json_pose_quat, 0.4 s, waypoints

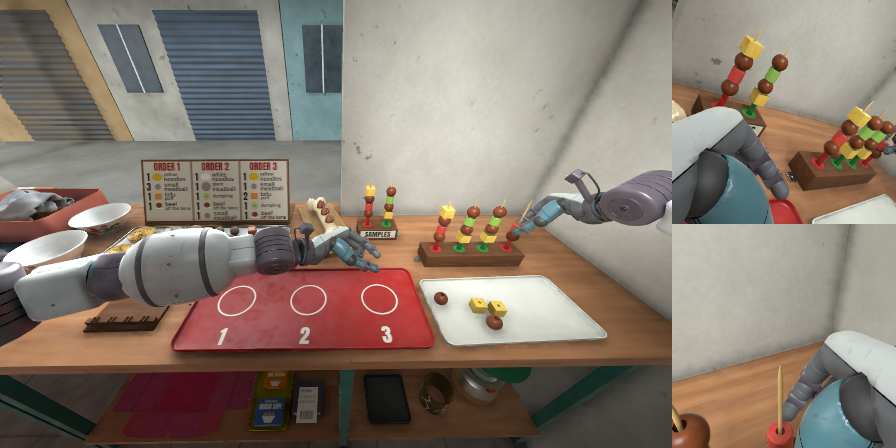R 871 -427 135, 25 43 -86, 87 -49 1, 22, tips 22 28 153, 22 86 154, 9 55 81. L 681 -5 106, -7 -89 -44, -100 6 3, 16, tips 21 -32 153, 23 -83 155, 8 -54 92. Base. Head 10 34. Camera 241 15 507, 82 14 -56, 17 -98 0
{"right": {"position": [0.871, -0.427, 0.135], "rotation": [0.128, -0.832, -0.489, -0.227], "gripper": 0.022, "thumb": [0.022, 0.028, 0.153], "index": [0.022, 0.086, 0.154], "middle": [0.009, 0.055, 0.081]}, "left": {"position": [0.681, -0.005, 0.106], "rotation": [0.392, 0.586, -0.615, 0.353], "gripper": 0.016, "thumb": [0.021, -0.032, 0.153], "index": [0.023, -0.083, 0.155], "middle": [0.008, -0.054, 0.092]}, "base": [0.000, 0.000, 0.000], "head": [0.174, 0.592]}

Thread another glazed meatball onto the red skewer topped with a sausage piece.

{"right": {"position": [0.842, -0.448, 0.137], "rotation": [0.128, -0.830, -0.494, -0.227], "gripper": 0.026, "thumb": [0.022, 0.025, 0.153], "index": [0.022, 0.090, 0.154], "middle": [0.008, 0.055, 0.092]}, "left": {"position": [0.680, -0.005, 0.106], "thumb": [0.021, -0.033, 0.153], "index": [0.023, -0.082, 0.155]}}
